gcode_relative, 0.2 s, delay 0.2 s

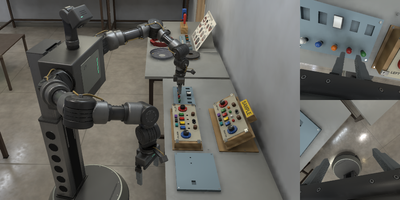R 534 -404 180, 0 0 -100, -32 -95 0, 110. L 537 435 78, 0 0 -100, 22 -97 0, 26. Camera 739 -1207 1069, -20 82 -54, 97 24 0

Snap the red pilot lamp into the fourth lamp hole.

T2 G91 G1 X0.0 Y0.0 Z-1.4
